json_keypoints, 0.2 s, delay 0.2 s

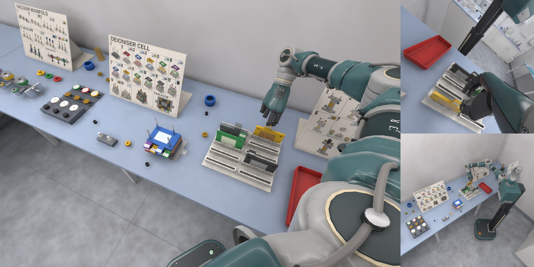R 396 -491 163, 1 -1 -100, -62 78 -1, 23, tips 15 28 124, 24 66 125, 6 66 125, -10 40 66, -22 39 60. Base. Head -27 55. Camera 117 -39 718, 51 -25 -82, -45 -89 0
{"arm": {"points": [394.8, -489.9, 282.7, 409.4, -507.6, 163.0, 382.9, -474.2, 162.4], "thumb": [14.6, 28.3, 124.1], "index": [23.7, 65.9, 125.3], "middle": [6.1, 66.0, 124.7], "ring": [-10.1, 39.9, 66.1], "little": [-21.6, 39.3, 59.5]}, "base": [0.0, 0.0, 0.000], "head": [-0.468, 0.960]}

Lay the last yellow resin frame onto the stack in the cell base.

{"arm": {"points": [395.8, -493.5, 281.8, 409.9, -511.1, 162.1, 383.3, -477.9, 161.6], "thumb": [14.7, 28.3, 124.1], "index": [23.7, 66.0, 125.3], "ring": [-10.1, 40.1, 65.5], "little": [-21.4, 39.4, 59.5]}}
